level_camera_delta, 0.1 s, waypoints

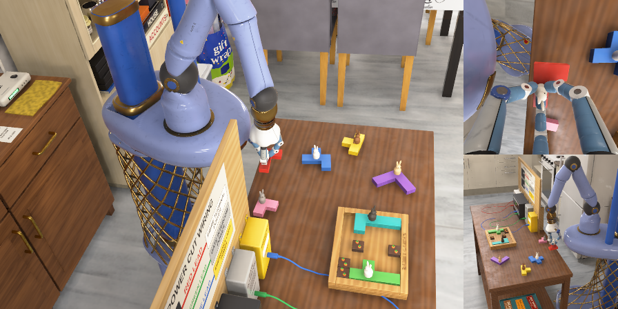R -16 1047 1122, -4 98 17, 77 14 -62, 13, tips 0 -14 144, 13 8 145, -13 7 144. Base. Camera 1122, -8 68 73, 99 11 0

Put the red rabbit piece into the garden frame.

R509487491500500500511t500527482i466481471m534480470
